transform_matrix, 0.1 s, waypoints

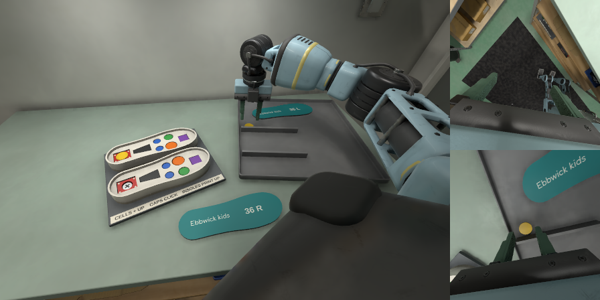R 551 -491 50, 0 0 -100, -71 -71 0, 42. L 359 480 320, 0 0 -100, 0 -100 0, 110. Base. Head -41 44. Camera 187 -55 423, 54 -48 -69, -66 -75 0
right matrix: 0.706 -0.708 -0.004 0.551 -0.708 -0.706 0.003 -0.491 -0.005 0.001 -1.000 0.050; gripper: 0.042
left matrix: 1.000 0.002 0.001 0.359 0.002 -1.000 0.000 0.480 0.001 0.000 -1.000 0.320; gripper: 0.110
base: 0.000 0.000 0.000
head: -0.724 0.762

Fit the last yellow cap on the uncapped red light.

right matrix: 0.706 -0.708 -0.003 0.550 -0.708 -0.706 0.003 -0.489 -0.004 0.000 -1.000 0.027
base: 0.000 0.000 0.001
head: -0.712 0.761
